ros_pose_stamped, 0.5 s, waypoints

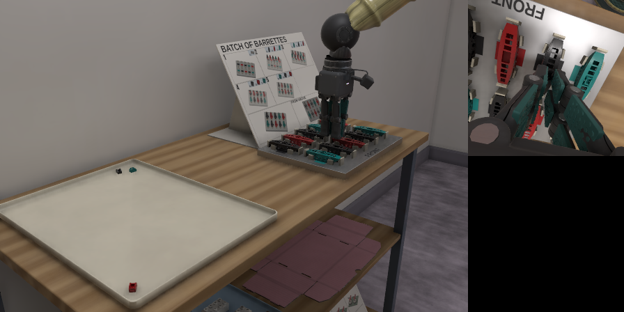R 561 -473 78, 1 0 -100, 10 99 0, 9. Base. Camera 157 535 411, 53 -77 -35, -82 -57 -1
pose: {position: {x: 0.5611, y: -0.4725, z: 0.0776}, orientation: {x: 0.052, y: 0.999, z: 0.001, w: 0.003}}
gripper: {position: 0.0087}
base: {forward: 0.0000, left: 0.0000, turn_left: 0.000}

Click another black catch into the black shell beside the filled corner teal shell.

pose: {position: {x: 0.5619, y: -0.4732, z: 0.0694}, orientation: {x: 0.047, y: 0.999, z: 0.002, w: 0.003}}
gripper: {position: 0.0000}
